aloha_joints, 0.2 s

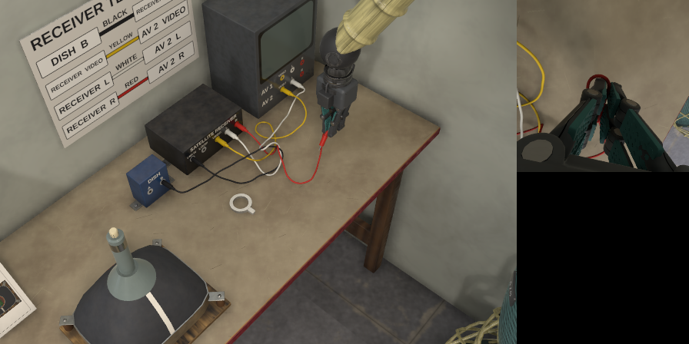R joints 154 13 -13 121 -11 -31 -69, 595 -392 81, -1 0 -100, -87 49 1, 5. Torso joints 440. Base. Camera 465 620 1119, 20 -61 -77, -96 -27 -3
[2.688, 0.223, -0.230, 2.117, -0.183, -0.544, -1.211, 0.05, 0.440, 0.000, 0.000, 0.000]

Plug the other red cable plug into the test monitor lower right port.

[2.697, 0.218, -0.224, 2.161, -0.195, -0.511, -1.216, 0.00, 0.440, 0.000, 0.000, 0.000]
